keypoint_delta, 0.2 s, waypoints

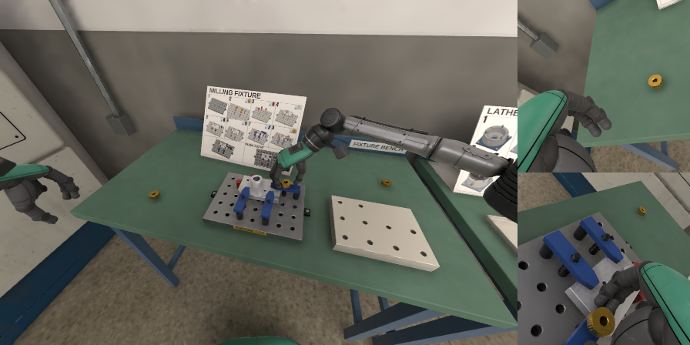R 92 386 394, 1 100 -1, -100 1 -8, 39, tips 15 20 124, 23 73 126, 6 74 125, -10 40 66, -22 39 60. L -430 301 235, 0 100 0, 20 0 -98, 50, tips 15 -15 125, 23 -79 126, 6 -79 125, -10 -40 66, -21 -39 60. Base. Head -2 35. Camera 472, 0 66 75, 100 0 0

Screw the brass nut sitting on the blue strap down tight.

R498499500492501529510501474t500500500i500500499m500500500r500500500l500500500 L500500500498500504500500495t500500500i500500500m500499500r500500500l500500500 B500500500
